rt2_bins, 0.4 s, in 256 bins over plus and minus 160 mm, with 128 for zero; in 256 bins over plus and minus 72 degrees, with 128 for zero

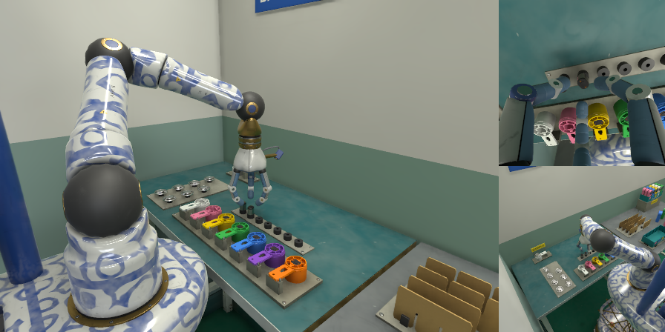R 447 114 61, 0 1 -100, -69 -73 0, 37, tips 0 -27 147, 23 14 146, -23 14 147. Base. Camera -41 -468 416, 61 73 -32, 77 -64 -1

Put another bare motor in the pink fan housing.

0 128 128 118 128 127 127 205 128 132 128 125 126 129 133 125 127 128 128 128
